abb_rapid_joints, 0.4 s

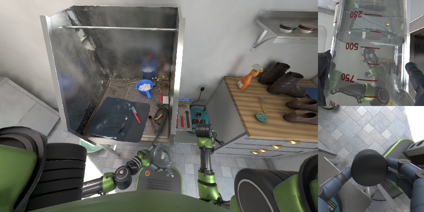R joints -2 -18 128 -38 -97 -157, 305 -313 853, -38 -24 -90, -74 65 14, 52, tips 0 -37 145, 12 32 147, -12 30 146. L joints -70 -54 136 -67 -40 -32, 220 -2 910, 24 -86 -46, 96 27 0, 117, tips 0 68 147, 12 -64 147, -12 -68 148. Torso joints 604. Base. Head 5 55. Camera 103 7 1599, 57 5 -82, 9 -100 0
T_ROB_R: MoveAbsJ [-1.6,-17.5,128.4,-37.7,-96.6,-157.2], vmax, fine, tool0;
T_ROB_R: g_MoveTo 51.6;
T_ROB_R: Set_thumb [0.0,-37.5,144.9];
T_ROB_R: Set_index [11.5,32.1,146.5];
T_ROB_R: Set_middle [-11.5,30.3,146.1];
T_ROB_L: MoveAbsJ [-70.3,-53.8,136.5,-66.5,-40.1,-32.1], vmax, fine, tool0;
T_ROB_L: g_MoveTo 117.3;
T_ROB_L: Set_thumb [0.0,68.2,146.6];
T_ROB_L: Set_index [11.5,-64.4,147.0];
T_ROB_L: Set_middle [-11.5,-68.1,147.7];
Set_torso [603.5];
Set_base [0.0,0.0,0.0];
Set_head [4.9,55.0];

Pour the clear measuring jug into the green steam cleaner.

T_ROB_R: g_MoveTo 36.6;
T_ROB_R: Set_thumb [0.0,-11.0,138.7];
T_ROB_R: Set_index [11.5,6.6,139.5];
T_ROB_R: Set_middle [-11.5,7.8,139.4];
T_ROB_L: MoveAbsJ [-70.7,-53.8,136.5,-65.9,-40.3,-32.8], vmax, fine, tool0;
T_ROB_L: g_MoveTo 102.8;
T_ROB_L: Set_thumb [0.0,41.7,151.1];
T_ROB_L: Set_index [11.5,-32.4,150.0];
T_ROB_L: Set_middle [-11.5,-52.0,151.7];
Set_head [4.8,55.0];
